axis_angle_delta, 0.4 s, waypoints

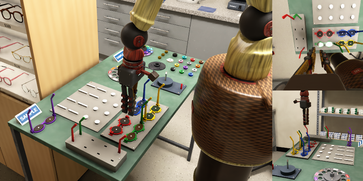R 450 152 165, 3 -3 -100, -42 -91 2, 16. Base. Camera 378 920 754, 6 -83 -55, -100 -9 3

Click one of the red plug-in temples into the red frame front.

position: 2.6 8.5 -1.1; rotation: -0.29 -0.93 -0.22 1.4
base: 0.0 0.0 0.0
